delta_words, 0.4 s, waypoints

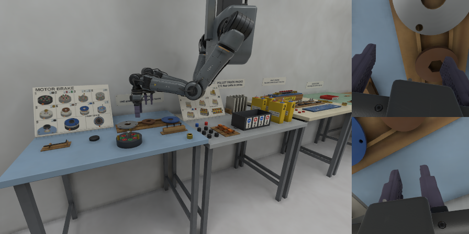R -194 264 1158, 0 100 0, -99 0 -11, 28. L -234 295 998, 0 100 0, -8 0 100, 94. Base. Camera 1238, 0 31 95, 100 0 0

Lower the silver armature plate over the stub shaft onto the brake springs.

R left 53 down 19 away 9 tipnear 4 ccw 3 tipleft 5 open 40 L left 37 down 14 near 56 tipaway 4 cw 19 tipleft 15 B500500500
